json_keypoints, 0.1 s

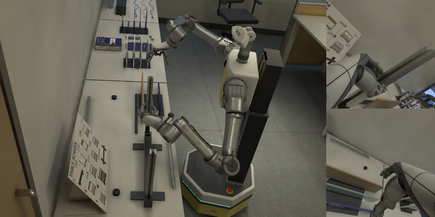R 556 -83 285, 0 0 -100, 100 0 0, 104, tips 9 -10 133, 26 112 135, 7 113 135, -11 44 71. L 519 379 268, 22 -98 -5, -98 -22 0, 22, tips 15 -31 134, 26 -69 136, 6 -69 135, -11 -47 60. Base. Camera 294 1725 1317, 9 -79 -61, -98 -18 9
{"right": {"points": [555.8, -82.5, 404.6, 493.7, -82.7, 284.7, 617.4, -82.7, 284.5], "thumb": [8.7, -10.1, 133.0], "index": [25.9, 112.2, 134.9], "middle": [6.5, 112.7, 135.3], "ring": [-11.2, 43.8, 71.1]}, "left": {"points": [492.9, 496.0, 273.6, 498.2, 374.4, 268.2, 539.2, 383.5, 268.0], "thumb": [15.3, -30.8, 134.1], "index": [25.8, -68.9, 135.7], "middle": [5.9, -69.0, 135.4], "ring": [-11.2, -47.1, 60.0]}, "base": [0.0, 0.0, 0.000]}

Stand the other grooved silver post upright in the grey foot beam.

{"right": {"points": [555.9, -82.5, 404.4, 493.8, -82.7, 284.5, 617.5, -82.7, 284.3], "thumb": [8.8, -9.9, 133.1], "ring": [-11.1, 43.8, 71.0]}, "left": {"points": [482.9, 503.0, 259.6, 494.9, 383.0, 265.5, 521.3, 388.7, 265.5], "thumb": [17.3, -62.8, 122.1], "index": [23.5, -51.2, 129.7], "middle": [5.5, -54.4, 129.3], "ring": [-11.1, -46.4, 60.3]}, "base": [0.1, 0.2, 0.000]}
